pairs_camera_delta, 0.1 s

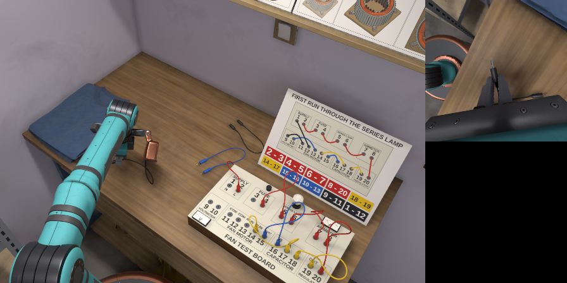R -325 65 1377, -22 66 72, -9 -74 66, 10. Camera 1153, -1 -66 -75

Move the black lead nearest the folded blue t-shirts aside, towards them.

position x=-2 y=+31 z=+27 rotation rx=-0.1 ry=-0.8 rz=+0.7 grip=-10
